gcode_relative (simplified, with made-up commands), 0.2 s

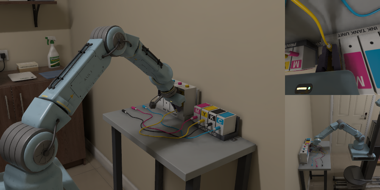R 732 194 58, 48 0 -88, 1 100 0, 11. Camera -63 -721 525, 53 79 -32, 83 -55 0

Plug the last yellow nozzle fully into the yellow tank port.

G91 G1 X-0.2 Y0.0 Z0.4 A0.1 B-0.1 C0.2 S23.2
